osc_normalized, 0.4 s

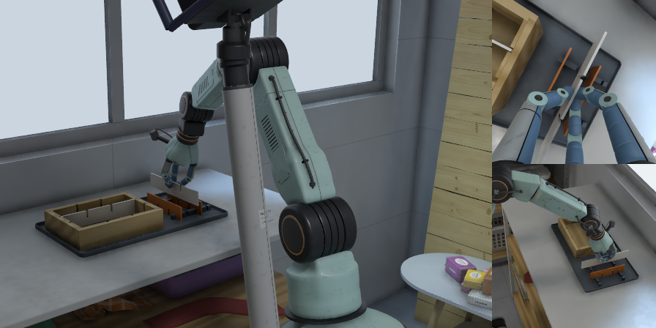R 584 -104 922, 41 1 -91, -1 -100 -1, 0, tips 0 -9 146, 5 5 145, -5 5 146. Base. Camera -908 990 1515, 71 -65 -28, -67 -74 2

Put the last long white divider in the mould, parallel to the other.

[-0.029, 0.266, 0.240, -0.017, 0.015, 0.464, 0.57, 0.000, 0.000, 0.000, 0.000, 0.000, 0.000, 0.000, 0.000, 0.000, 0.000, 0.000, 0.000]
